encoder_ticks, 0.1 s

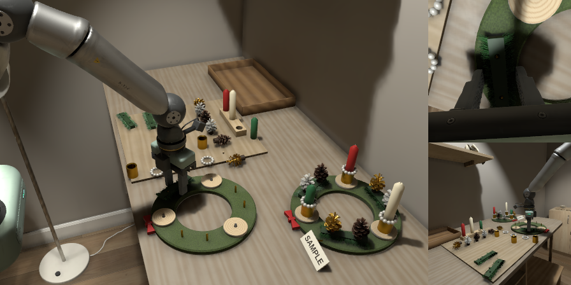R joints 15 31 13 109 -10 41 -25, 527 -37 925, 0 0 -100, 49 -87 0, 41. Torso joints 539. Camera 387 -767 1572, 26 78 -57, 94 -33 -1
2219,2402,2198,3289,1934,2511,1759,41,539

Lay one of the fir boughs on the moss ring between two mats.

2229,2414,2210,3292,1917,2498,1772,36,539
